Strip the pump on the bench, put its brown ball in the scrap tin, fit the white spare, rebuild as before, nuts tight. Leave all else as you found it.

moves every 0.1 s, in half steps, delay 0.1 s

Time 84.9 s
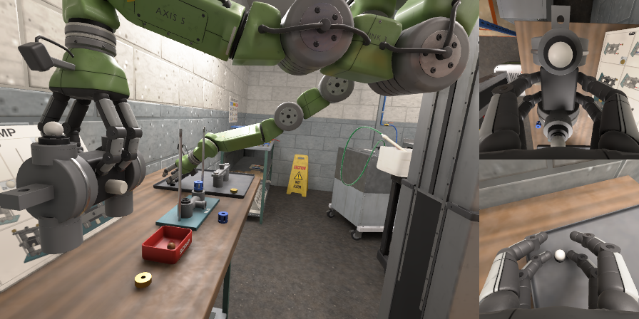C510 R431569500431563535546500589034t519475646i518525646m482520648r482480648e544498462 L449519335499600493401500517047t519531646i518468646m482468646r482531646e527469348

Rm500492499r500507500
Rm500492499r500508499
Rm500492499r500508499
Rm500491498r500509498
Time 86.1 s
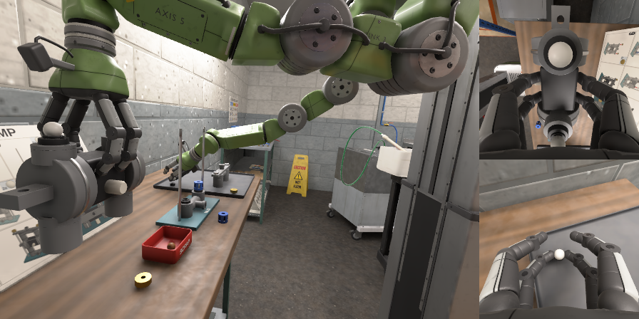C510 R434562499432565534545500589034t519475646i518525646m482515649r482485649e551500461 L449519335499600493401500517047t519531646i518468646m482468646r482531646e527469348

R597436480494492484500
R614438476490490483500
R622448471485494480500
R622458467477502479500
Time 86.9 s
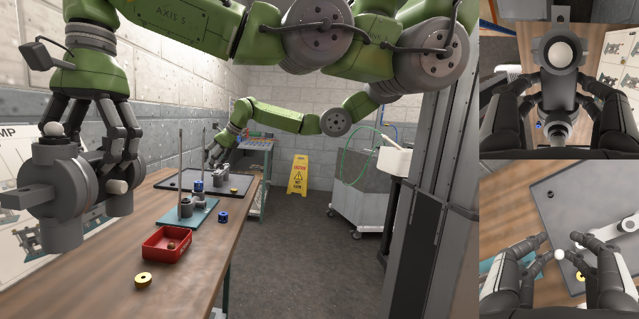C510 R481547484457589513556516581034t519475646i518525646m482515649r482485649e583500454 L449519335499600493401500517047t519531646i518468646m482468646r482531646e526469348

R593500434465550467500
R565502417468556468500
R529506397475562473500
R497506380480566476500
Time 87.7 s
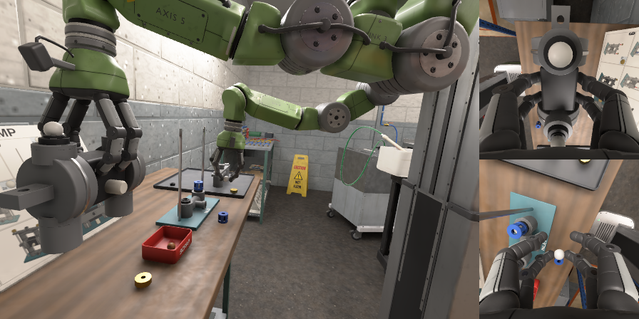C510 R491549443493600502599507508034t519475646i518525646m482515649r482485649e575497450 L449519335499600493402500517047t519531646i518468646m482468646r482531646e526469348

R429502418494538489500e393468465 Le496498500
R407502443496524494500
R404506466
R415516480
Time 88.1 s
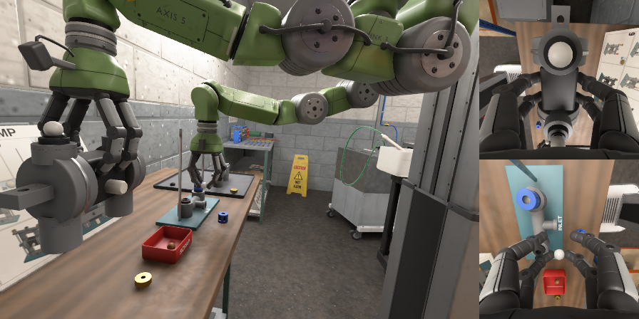C510 R475550427501600501599499483034t519475646i518525646m482515649r482485649e553491443 L449519335499600493402500517047t519531646i518468646m482468646r482531646e527469348

R449528492
R480532500
R501528503
R505516504
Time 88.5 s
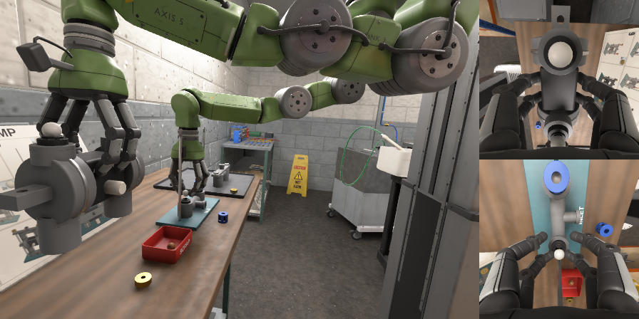C510 R465557424501600500599499483034t519475646i518525646m482515649r482485649e541487440 L449519335499600493402500517047t519531646i518468646m482468646r482531646e527469348

R505506504
hold
hold
hold
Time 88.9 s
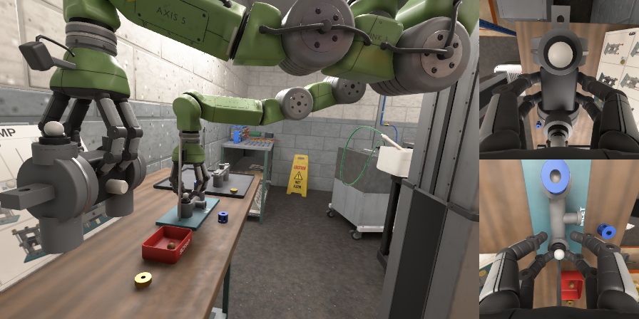C510 R465558425500600500599500483034t519475646i518525646m482515649r482485649e541488440 L450519335499600493401500517047t519531646i518468646m482468646r482531646e527469348

R504498502
Rm500495499r500504499
Rm500499500r500501500
Rt500499500i500501500m500501500r500499500
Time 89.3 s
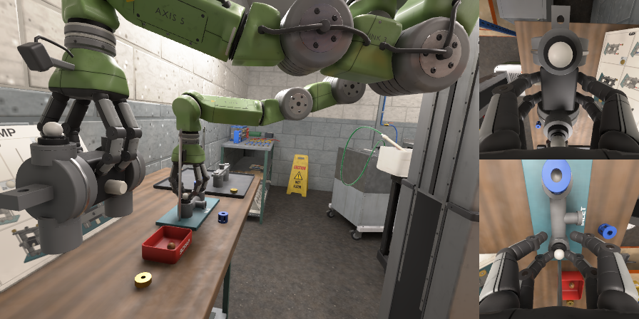C510 R465558425500600500599500483034t519475646i518525646m482516649r482484649e541488440 L449519335499600493401500517047t519531646i518468646m482468646r482531646e527469348

Rt500498500i500502500m500502500r500498500
Rt500497500i500503500m500502499r500498499
Rt500496500i500504500m500503499r500497499
Rt500492500i500508500m500510498r500490498
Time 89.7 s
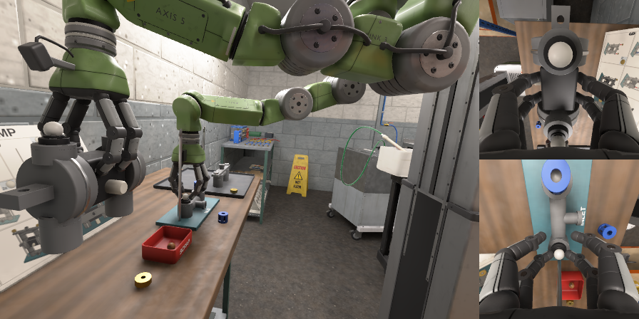C510 R465558425500600500599500483039t519472646i518527646m482518649r482482649e541488440 L449519335499600493401500517047t519531646i518468646m482468646r482531646e527469348

Rt500494500i500506500m500513498r500487498
R505488502t500498500i500502500
R505472502t500502500i500498500r500495499
R514460502t500504500m500502500
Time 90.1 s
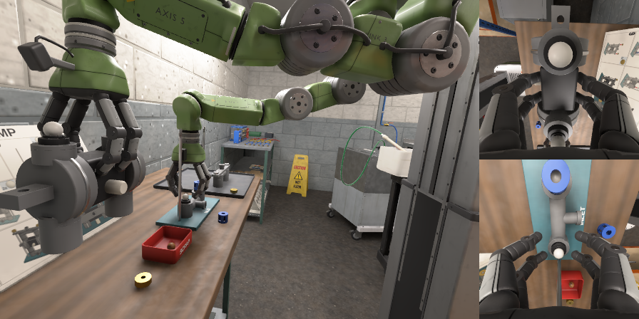C510 R465557425500600500599500483050t519467646i518532646m482530647r482470647e541488440 L449519335499600493401500517047t519531646i518468646m482468646r482531646e527469348

R530456502
R556468503
R586488503
R603508504m500499500
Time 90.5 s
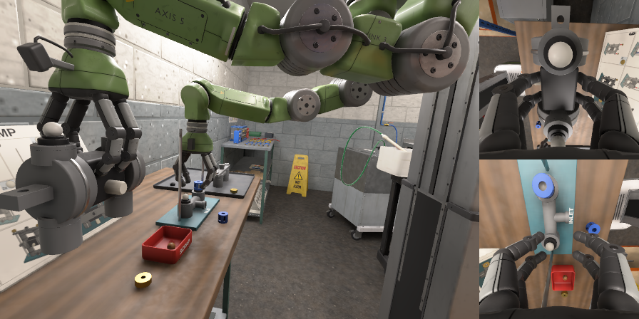C510 R472550425499600500599501483044t519470646i518530646m482531647r482470646e547489441 L449519335499600494401500517047t519531646i518468646m482468646r482531646e527469348

R601522505
R580538503
R556556503
R531560503
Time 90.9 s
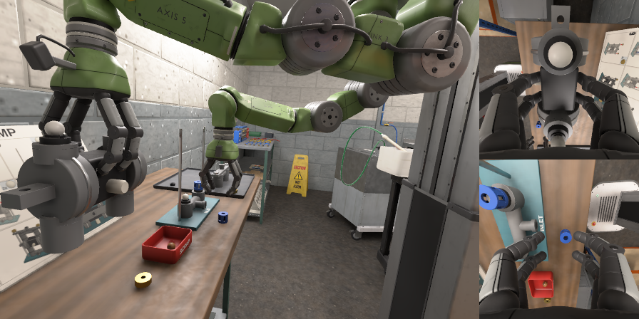C510 R492557425499600500599501483044t519470646i518530646m482530647r482470646e567498444 L450518335499600493401500517047t519531646i518468646m482468646r482531646e526469348

R516552503
R508534501
hold
hold
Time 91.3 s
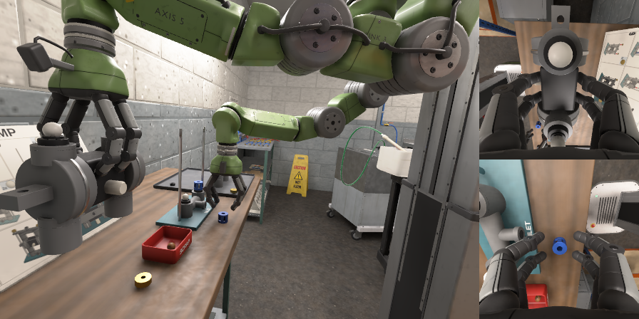C510 R493565425500600500599500483044t519470646i518530646m482530647r482470646e569501444 L449519335499600493401500517047t519531646i518468646m482468646r482531646e526469348

hold
hold
R504516502
R504532502
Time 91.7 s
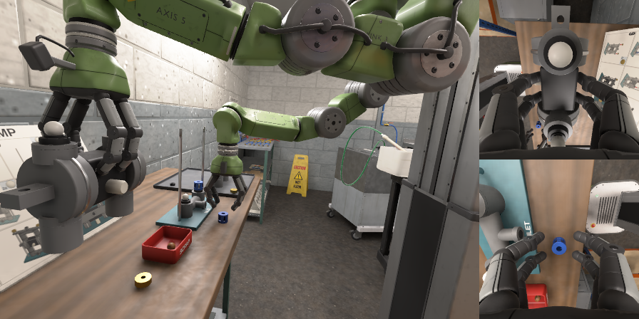C510 R493565425500600500599500483044t519470646i518530646m482530647r482470646e569501444 L450519335499600493401500517047t519531646i518468646m482468646r482531646e527469348

R504534502
R502524501
R504514502
hold
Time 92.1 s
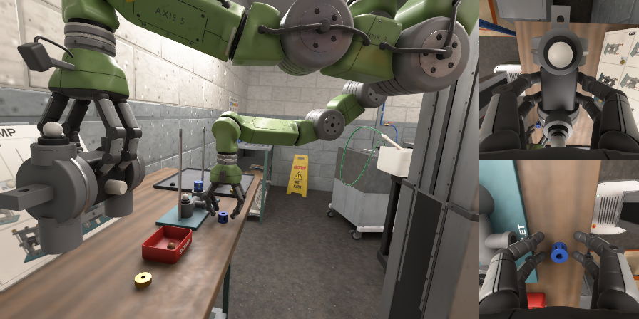C510 R493572425500600500599500483044t519470646i518530646m482530647r482470646e568502444 L449519335499600493401500517047t519531646i518468646m482468646r482531646e526469348

hold
hold
Rm500491500r500508500
Rm500495502r500505502
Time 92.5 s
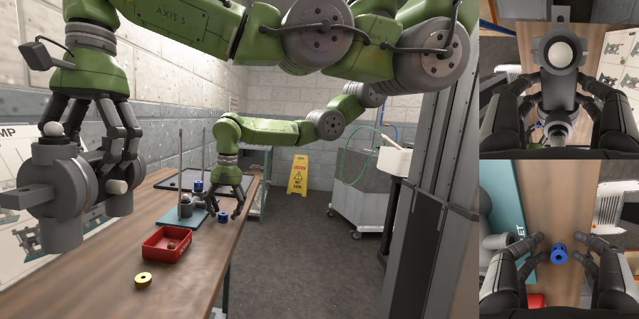C510 R493572425500600500599500483044t519470646i518530646m482530647r482470646e568503444 L449519335499600493401500517047t519531646i518468646m482468646r482531646e527469348

Rm500495501r500505501
Rm500494501r500505501
Rm500493500r500507500
Rm500492500r500507500
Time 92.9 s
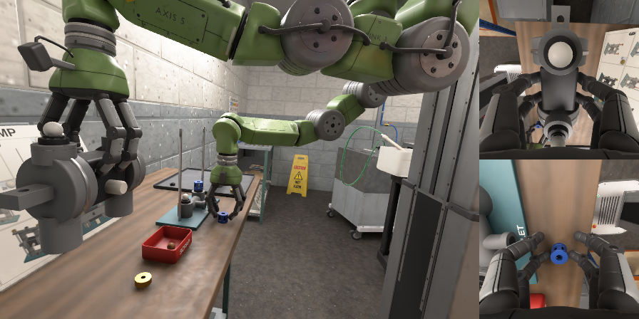C510 R493572425500600500599500483044t519470646i518530646m482521648r482478648e568503444 L449519335499600493401500517047t519531646i518468646m482468646r482531646e527469348

Rm500492499r500507500
Rm500491499r500507500
Rm500491498r500508500
Rm500491498r500509499
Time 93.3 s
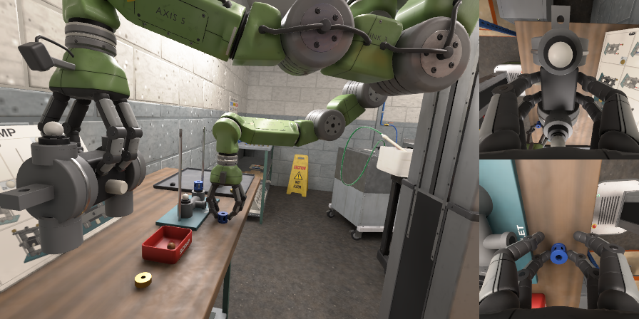C510 R493572425500600500599500483044t519470646i518530646m482519649r482479649e568503444 L449519335499600493401500517047t519531646i518468646m482468646r482531646e527469348

hold
hold
R504484502
R504464502 Lt499466486i501550472m501550475r501450472
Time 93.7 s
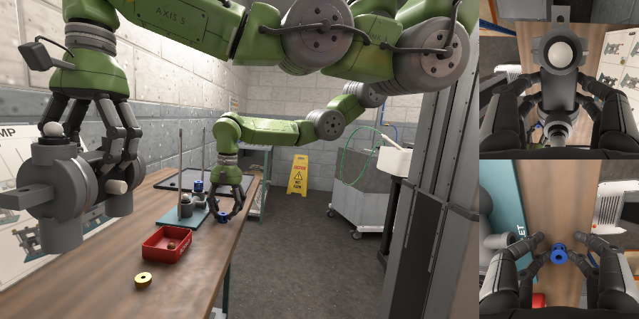C510 R493572425500600500599500483044t519470646i518530646m482519649r482480650e568503444 L449519335499600493401500517047t519531646i518468646m482468646r482531646e526469348

R501438503
R499422502
R484418502
R469428501
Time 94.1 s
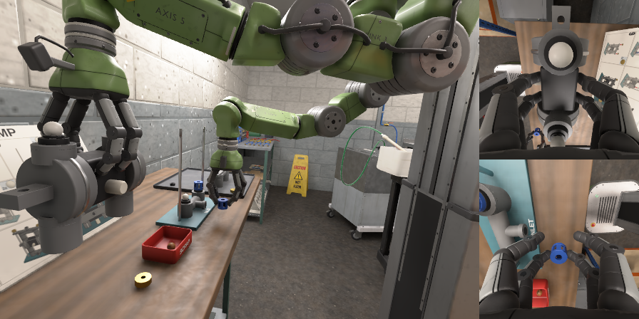C510 R493559425499600500599501483044t519470646i518530646m482519649r482479650e569500444 L449519335499600493401500517047t518531646i518468646m482468646r482531646e526469348

R445446502
R425464502
R414482501
R412490500
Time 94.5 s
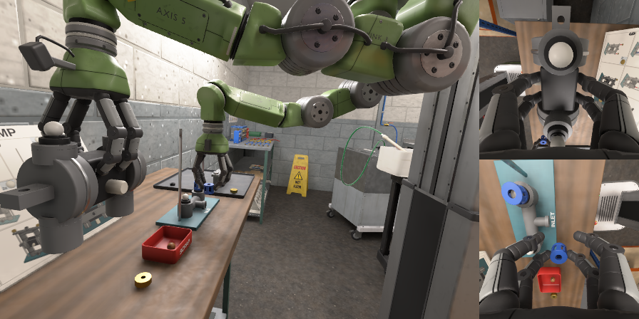C510 R480550425500600500599500483044t519470646i518530646m482519649r482479650e557493442 L449519335499600493401500517047t518531646i518468646m482468646r482531646e526469348

R431496502
R455500502
R481504503
R497506503
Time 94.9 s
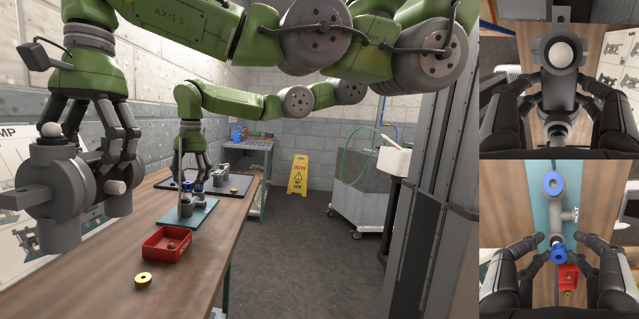C510 R466550425501600500599499483044t519470646i518530646m482519649r482479650e543487440 L449519335499600493402500517047t518531646i518468646m482468646r482531646e527469348

hold
hold
hold
hold
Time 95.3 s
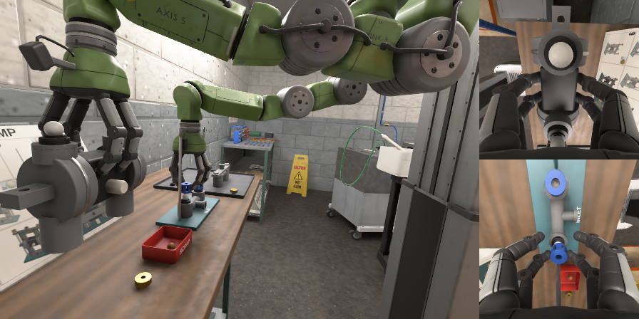C510 R465551425500600500599500483044t519470646i518530646m482519649r482479650e542487440 L449519335499600493401500517047t518531646i518468646m482468646r482531646e527469348

R504506502499502502500
R504514502
R504518502
R504518502
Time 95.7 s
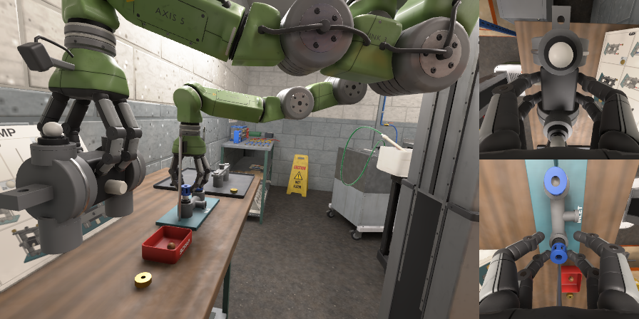C510 R465553425500600500598500482044t519470646i518530646m482519649r482479650e542488440 L449519335499600493401500517047t518531646i518468646m482468646r482531646e527469348

R504516502
R505516502
R504508502
hold
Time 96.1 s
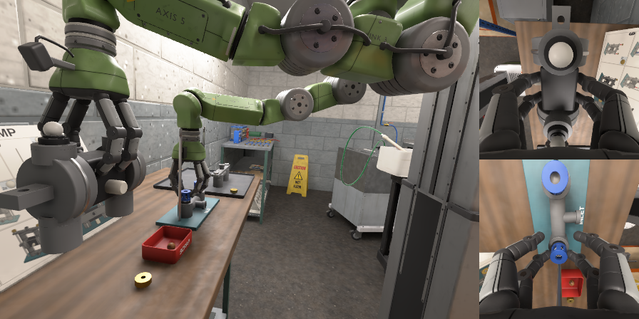C510 R465557425500600500598500482044t519470646i518530646m482519649r482480650e542489440 L449519335499600493401500517047t518531646i518468646m482468646r482531646e527469348

hold
hold
R505498502
hold
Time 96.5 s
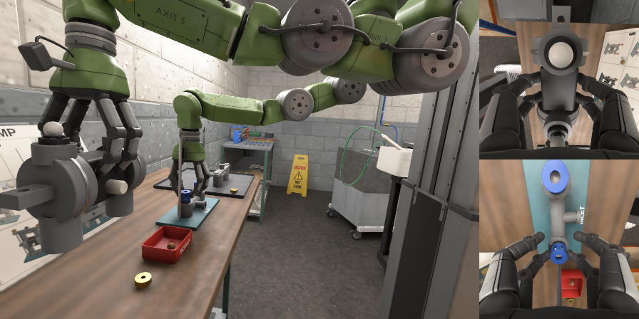C510 R465557424499600500598501482044t519470646i518530646m482519649r482480650e542489440 L449519335499600493401500517047t518531646i518468646m482468646r482531646e527469348

hold
R505500502
hold
hold
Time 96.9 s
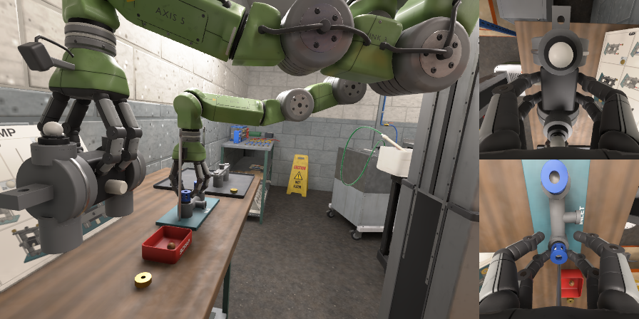C510 R465557424499600500598501482044t519470646i518530646m482519649r482480650e542489440 L449519335499600493401500517047t518531646i518468646m482468646r482531646e527469348

Rm500494498r500506498
Rm500498500r500502500
Rt500499500i500501500m500501500r500499500
Rt500498500i500502500m500501500r500499500 L505490504
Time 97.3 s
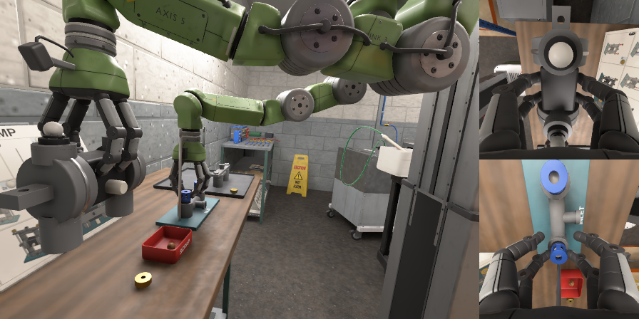C510 R465557424499600500598501482044t519470646i518530646m482519650r482479650e542489440 L449519335499600493401500517047t518531646i518468646m482468646r482531646e527469348

Rt500497500i500503500m500502500r500498500 L503486519
Rt500497500i500503500m500503500r500498500 L498480539
Rt500496500i500504500m500505499r500496499 L493472565
R503494503t500498500i500502500m500507498r500495497 L490466585
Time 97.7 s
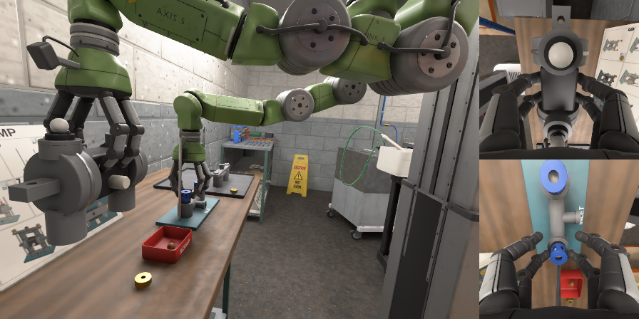C510 R466557424500600500598500482050t519467646i518533646m482522650r482477650e542489440 L449517340499600493401500517047t518531646i518468646m482468646r482531646e526469349

R503478503t500501500i500499500m500509498r500492497 L490462596
R507460503t500503500m500507498r500494498 L490462601
R522448505t500504500i500496500m500504499r500497499 L490462596
R545450507m500501499 L490462596
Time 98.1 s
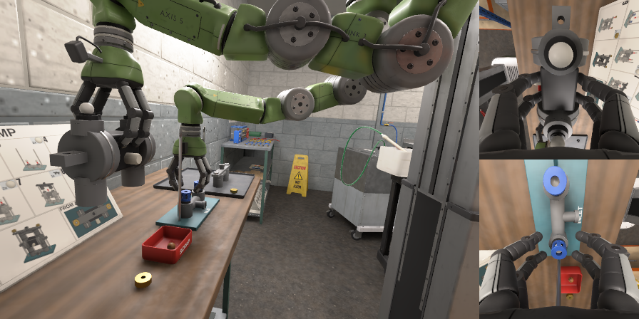C510 R466552425499600500598501482050t519467646i518533646m482530647r482470647e543489440 L445512359499600493401500517047t518531646i518468646m482468646r482531646e523465357

R577462515i500497500 L490462596
R603478524 L494464598
R601490543 L498466598
R583494563 L502468599
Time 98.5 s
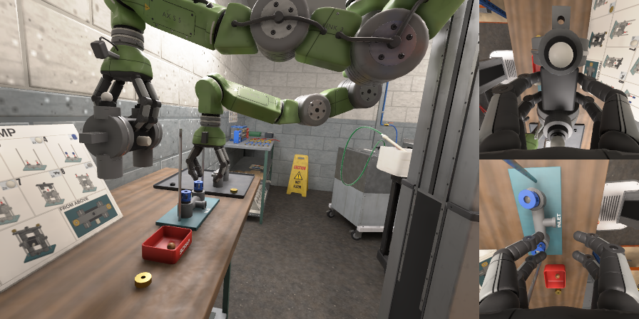C510 R484545430498600500598502482045t519470646i518530646m482530646r482470647e561493445 L443506382499600493401501517047t518531646i518468646m482468646r482531646e518459369

R557498589 L505474601
R534500610 L509478598
R522500622 L513482598
R518500626 L518482598
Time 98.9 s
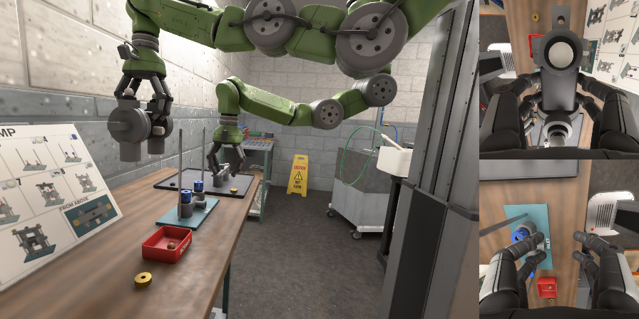C510 R492545447499600499598501482044t519470646i518530646m482530646r482470647e569495449 L444503400499600493401500517047t518531646i518468646m482468646r482531646e516456377

R514498627 L521484599
R507498626 L522482598
R495496625 L522482598
R485498622 L525484592
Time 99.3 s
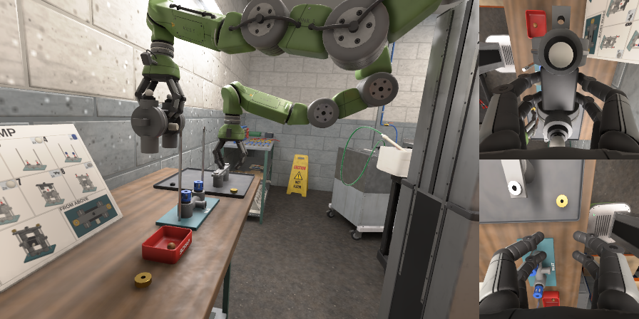C510 R493545473499600499598501482044t519470646i518530646m482530646r482470647e570494456 L447501421499600493401500517047t518531646i518468646m482468646r482531646e515453388

R476496623503500499500 L536486577
R472494621 L551488553
R473494619e464488532 L569488522e541518505
R473494615 L582490497e554526487
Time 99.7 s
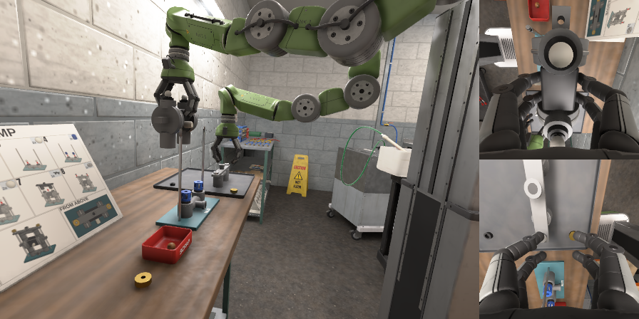C510 R487545502500600499598500482044t519470646i518530646m482530646r482470647e558489469 L456500436498600493401500517047t518531646i518468646m482468646r482531646e521453396

R478506598 L570496485e544522485
R482516575 L545500487
R492532542 L521500492
R494532519 L507496494
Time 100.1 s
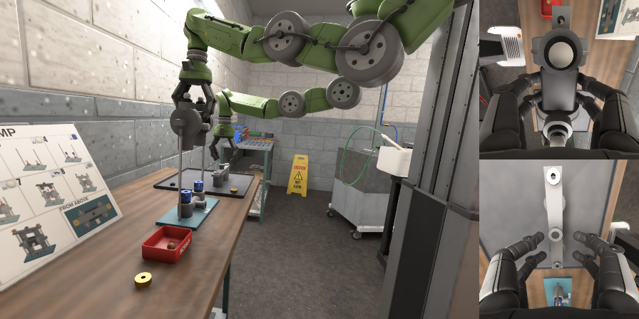C510 R483547518500600499598499482044t519470646i518530646m482530646r482470647e550487478 L467501435498600494402499517047t518531646i518468646m482468646r482531646e528457394

R498522504
hold
R504496495
hold
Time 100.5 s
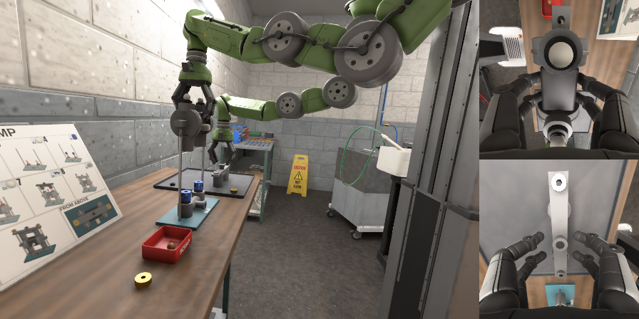C510 R482552520500600500598500482044t519470646i518530646m482530646r482470647e549487479 L466501435499600493402500517047t518531646i518468646m482468646r482531646e528457393

hold
hold
hold
hold
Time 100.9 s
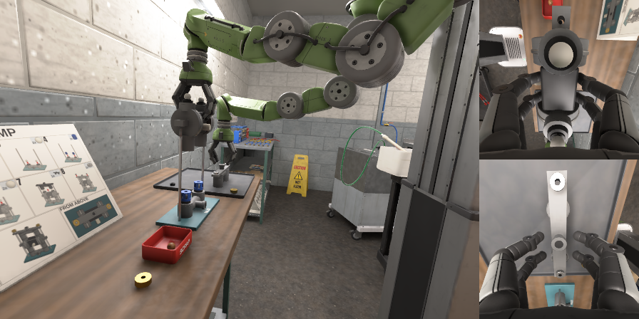C510 R483552520500600500598500482044t519470646i518530646m482530646r482470647e549488479 L466501435499600493402500517047t518531646i518468646m482468646r482531646e528457393

hold
L504492495
R503494493 L504492491
hold
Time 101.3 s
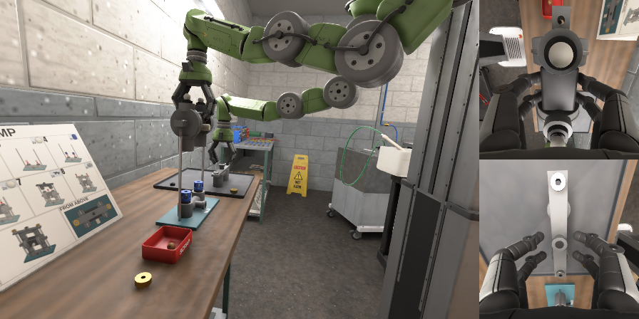C510 R483552519500600500598500482044t519470646i518530646m482530646r482470647e550488479 L466501434499600493402500517047t518531646i518468646m482468646r482531646e528457393

hold
hold
hold
hold
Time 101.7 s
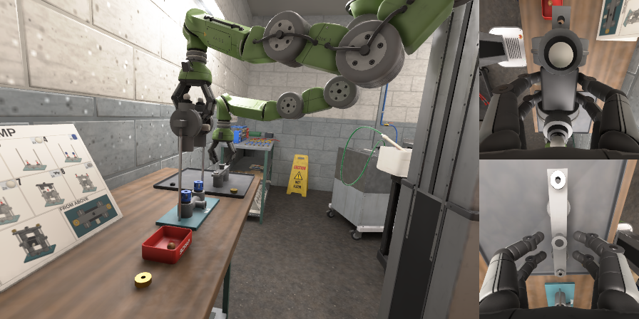C510 R483551519500600500598500482044t519470646i518530646m482530646r482470647e549488479 L466501434499600493401500517047t518531646i518468646m482468646r482531646e528457393

L506494496
L506496496
L506500496
L503502497
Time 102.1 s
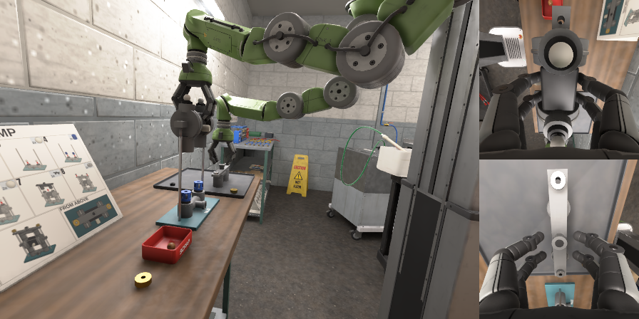C510 R483551519500600500598500482044t519470646i518530646m482530646r482470647e549488479 L466502434499600493402500517047t518531646i518468646m482468646r482531646e528458393

R503498497 L503504497
L503502497
L503502497
L503502497
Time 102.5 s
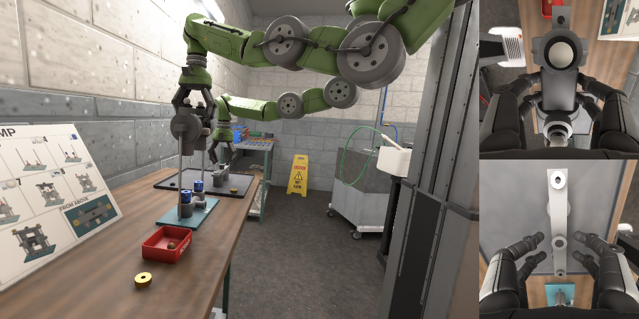C510 R483552519500600500598500482044t519470646i518530646m482530646r482470647e549488479 L466505434499600493401500517047t518531646i518468646m482468646r482531646e528459393

L504502495
L504502495
L504502495
L505502498
